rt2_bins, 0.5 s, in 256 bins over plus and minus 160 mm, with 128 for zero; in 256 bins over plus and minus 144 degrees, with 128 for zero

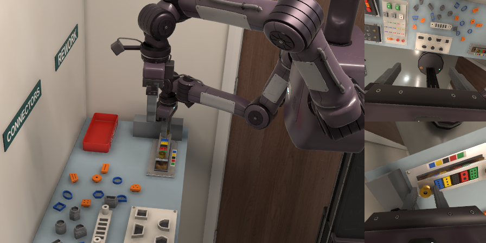R 472 -454 77, 0 0 -100, 29 96 0, 36. L 508 154 522, 0 0 -100, 0 -100 0, 110. Base. Camera 470 1276 1138, -3 -86 -51, -100 -1 7

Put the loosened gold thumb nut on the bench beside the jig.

0 128 128 128 128 128 75 172 128 128 128 128 128 128 0 128 128 128
